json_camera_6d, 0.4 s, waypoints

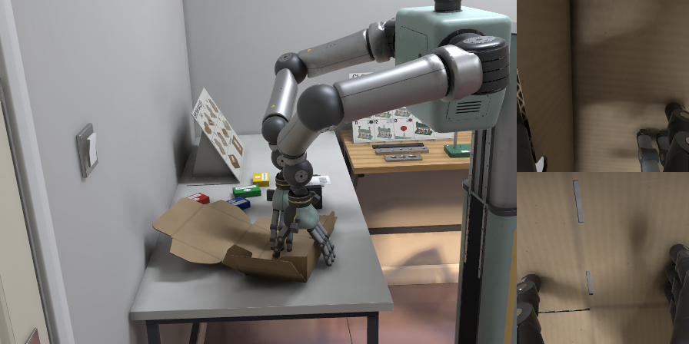R 86 177 1772, 6 94 34, -31 34 -89, 126, tips 0 -76 145, 23 74 147, 0 74 146, -23 74 146. L 120 219 1646, 8 94 33, -94 -3 33, 126, tips 0 76 145, 23 -73 147, 0 -74 147, -23 -73 147. Base. Camera 1598, -6 -94 -34
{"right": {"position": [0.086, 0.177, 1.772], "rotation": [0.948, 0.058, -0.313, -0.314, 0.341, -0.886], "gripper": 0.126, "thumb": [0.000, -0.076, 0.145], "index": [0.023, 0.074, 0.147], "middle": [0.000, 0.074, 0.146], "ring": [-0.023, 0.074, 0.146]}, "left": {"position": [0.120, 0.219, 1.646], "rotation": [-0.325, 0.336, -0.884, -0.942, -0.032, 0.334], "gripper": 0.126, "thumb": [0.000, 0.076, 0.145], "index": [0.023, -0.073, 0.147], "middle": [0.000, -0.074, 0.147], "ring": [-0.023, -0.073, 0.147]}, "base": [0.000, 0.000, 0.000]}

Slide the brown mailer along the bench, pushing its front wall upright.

{"right": {"position": [0.081, 0.189, 1.769], "rotation": [0.968, 0.033, -0.248, -0.243, 0.353, -0.903], "gripper": 0.115, "thumb": [0.000, -0.068, 0.148], "index": [0.023, 0.069, 0.148], "middle": [0.000, 0.070, 0.148], "ring": [-0.023, 0.073, 0.147]}, "left": {"position": [0.122, 0.228, 1.642], "rotation": [-0.254, 0.336, -0.907, -0.959, 0.030, 0.280], "gripper": 0.126, "thumb": [0.000, 0.076, 0.144], "index": [0.023, -0.073, 0.147], "middle": [0.000, -0.073, 0.147], "ring": [-0.023, -0.074, 0.147]}, "base": [0.000, 0.000, -0.001]}
